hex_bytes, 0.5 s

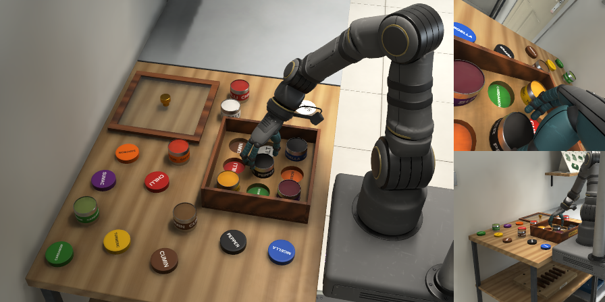R 78 1003 952, 1 100 -1, -84 0 -55, 56, tips 13 3 105, 18 72 106, 3 71 106. Base. Camera 1887, 0 72 70, 100 1 0

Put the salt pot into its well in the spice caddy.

3F571367F7FD7F59402248007FD80180081E800800825800800800800
